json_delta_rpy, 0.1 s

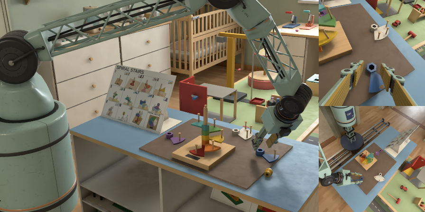R 799 -463 74, 35 48 -80, 81 -59 0, 54. Camera -590 -1068 839, 71 60 -37, 63 -78 -4

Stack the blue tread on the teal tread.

{"arm": {"position": {"x": 2.5, "y": 4.2, "z": -9.4}}}
